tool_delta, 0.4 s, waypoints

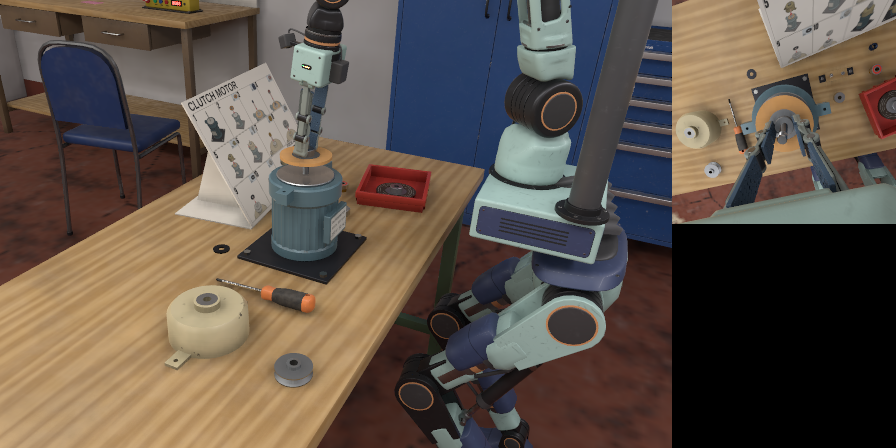R -40 370 1036, -12 99 6, 42 0 91, 31. Base. Camera 606, 2 46 89, 100 -4 0

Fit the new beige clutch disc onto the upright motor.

R495501535500500500469 B500500500
